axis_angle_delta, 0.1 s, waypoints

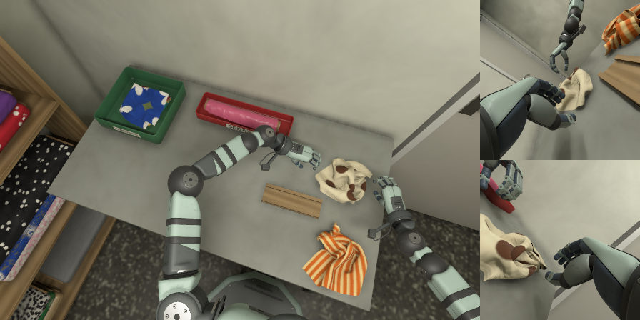R 597 -208 72, 58 26 -77, 71 31 64, 26, tips 13 20 104, 18 59 105, 3 59 105, -10 59 102. L 597 22 65, 5 -42 -90, -9 90 -43, 34, tips 13 -16 104, 18 -63 105, 3 -63 106, -10 -64 102. Base. Camera 164 101 957, 38 15 -91, 35 -94 -1

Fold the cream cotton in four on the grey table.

right position: 1.9 0.0 -0.9; rotation: -0.02 0.00 1.00 10.6; gripper: 2.6; thumb: 0.0 0.0 0.0; index: 0.0 -0.1 0.0; middle: 0.0 -0.1 0.0; ring: 0.0 0.0 0.0
left position: 0.0 -0.1 0.0; rotation: 0.34 -0.19 0.92 0.6; gripper: 3.5; thumb: 0.0 0.0 0.0; index: 0.0 0.1 0.0; middle: 0.0 0.1 0.0; ring: 0.0 0.0 0.0
base: 0.0 0.0 0.0
